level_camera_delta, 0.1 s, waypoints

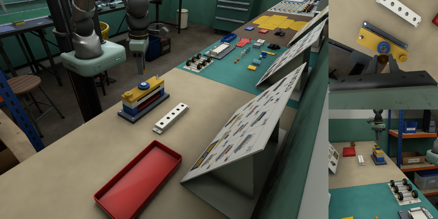R -86 343 674, -1 100 0, -9 0 -100, 27. Camera 516, 0 63 78, 100 0 0

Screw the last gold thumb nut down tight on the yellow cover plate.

R544490550501455500490
